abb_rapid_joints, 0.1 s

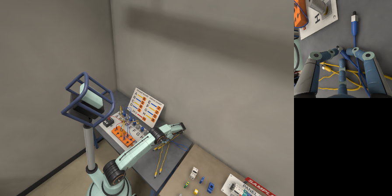R joints 10 58 53 23 96 30, 524 -3 11, -46 46 -76, 54 -54 -65, 24, tips 0 -22 147, 18 8 145, -18 7 146. Torso joints 262. Base. Camera -209 -363 1191, 60 48 -64, 67 -74 7
MoveAbsJ [10.0,57.8,52.6,23.0,95.9,29.5], vmax, fine, tool0;
g_MoveTo 24.2;
Set_thumb [0.0,-21.7,146.6];
Set_index [18.0,7.7,145.5];
Set_middle [-17.6,7.5,145.6];
Set_torso [262.1];
Set_base [0.0,0.0,0.0];

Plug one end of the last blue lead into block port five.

MoveAbsJ [9.9,58.0,52.6,22.9,95.8,29.4], vmax, fine, tool0;
g_MoveTo 29.2;
Set_thumb [0.0,-21.5,147.1];
Set_index [19.0,12.7,147.5];
Set_middle [-19.6,13.5,146.6];
Set_base [-0.1,0.0,0.0];
